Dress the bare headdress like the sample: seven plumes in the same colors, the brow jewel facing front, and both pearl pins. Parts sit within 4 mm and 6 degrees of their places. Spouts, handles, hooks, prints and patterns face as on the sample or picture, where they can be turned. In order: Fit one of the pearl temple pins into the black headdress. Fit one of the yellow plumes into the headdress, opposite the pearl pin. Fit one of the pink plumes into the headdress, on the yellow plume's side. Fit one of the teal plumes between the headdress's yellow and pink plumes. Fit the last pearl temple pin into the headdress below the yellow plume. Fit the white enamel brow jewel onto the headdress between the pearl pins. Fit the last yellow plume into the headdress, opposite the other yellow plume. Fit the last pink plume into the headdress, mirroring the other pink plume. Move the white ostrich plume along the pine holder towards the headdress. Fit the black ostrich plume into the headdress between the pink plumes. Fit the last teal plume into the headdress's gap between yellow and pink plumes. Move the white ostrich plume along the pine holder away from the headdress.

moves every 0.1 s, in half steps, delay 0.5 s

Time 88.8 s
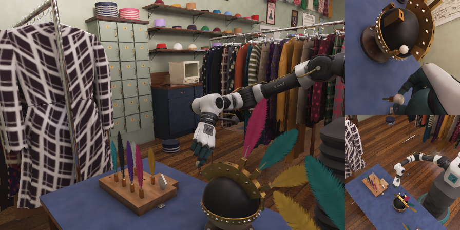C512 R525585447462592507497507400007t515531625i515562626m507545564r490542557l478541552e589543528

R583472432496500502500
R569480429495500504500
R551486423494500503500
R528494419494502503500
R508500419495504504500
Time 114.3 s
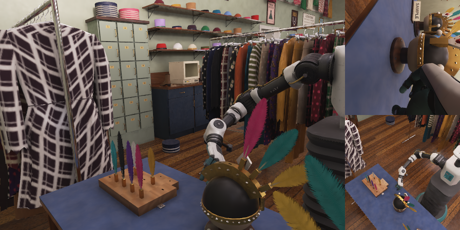C512 R526605453438572469542497409014t515527624i515567625m506544574r490540566l479539559e596550543

B505465511
B504469510
B503474508
B502479506
B502484505
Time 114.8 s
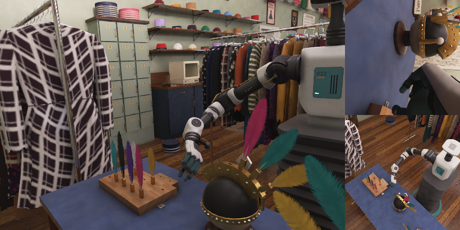C512 R507605462440572465547497412014t515527624i515567625m506544574r490540566l479539559e571550556

B502489504
hold
hold
hold
hold
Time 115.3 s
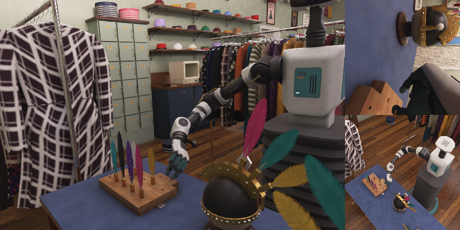C512 R495605466441572464550497413014t515527624i515567625m506544574r490540566l479539559e555550563

hold
hold
hold
hold
hold
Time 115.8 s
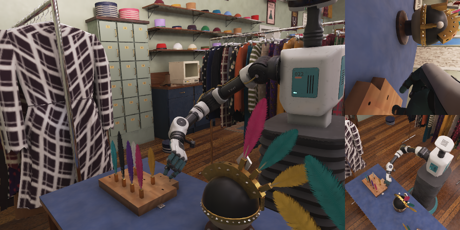C512 R494604466441572463550497414014t515527624i515567625m506544574r490540566l479539559e552550564

R497498501498498503500
R493500505497496505500
R487502511495492509500
R483502513495488513500
R478504518491488516500
R475506520490486517500
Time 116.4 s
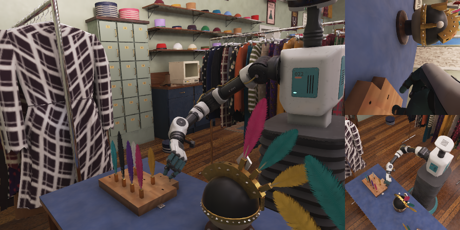C512 R494605466441572463550497414014t515527624i515567625m506544574r490540566l479539559e552550564

R475506520489486519500
R476504518489486519500
R476506514491488516500
R477506508493490512500
R479510497495496509500
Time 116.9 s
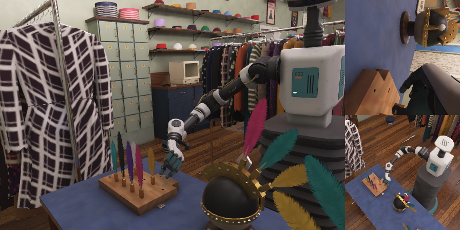C512 R489606469438563454558497419014t515527624i515567625m506544574r490540566l479539559e555553564

R482510487
R484510484502500501500
R486510485
R492506491
hold
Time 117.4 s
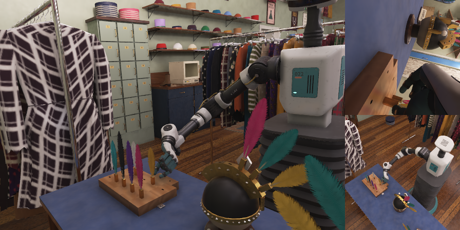C512 R482607473436550442567499426014t515527624i515567625m506544574r490540566l479539559e556559559

hold
hold
hold
Rt500505500i500496500
hold
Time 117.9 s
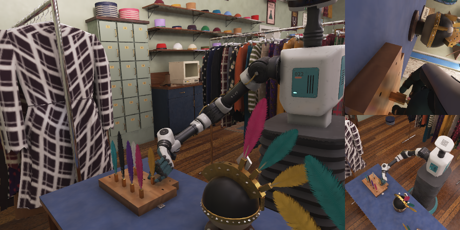C512 R478610470435550442567500426014t515527624i515567625m506544574r490540566l479539559e556564553

Rt500505500
Rt500504500i500496500
Rt500504500i500496500
Rt500504500i500496500
Rt500504500i501496500
R501494498t500502499i500498499
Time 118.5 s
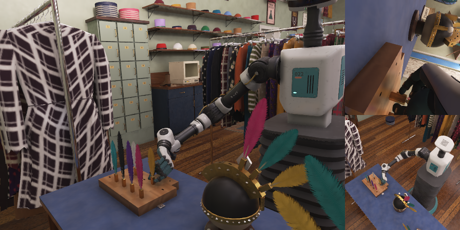C512 R478610470435550442567500426008t515531624i515564625m506544574r490540566l479539559e556564553

R501482498t500506498i501494498m500500498r500501498l500500499
R503470499t501507498i501494498m500500497r500500497l501500497
R503462499i501493498
R504460498m500500497r500500497
R510460487495500497500t500506498m500500497r500500497l500500498
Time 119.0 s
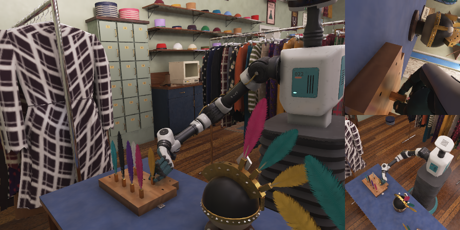C512 R478610470435550442567500426003t515535625i516561626m506544574r490540566l479539559e556564553

R519462479489500491500m500500497l500500498
R532462465483500486500m500500497r500500497l500500498
R539458453479500481500
R547454446476500477500m500500497r500501498l500501498
R552450442475500476500
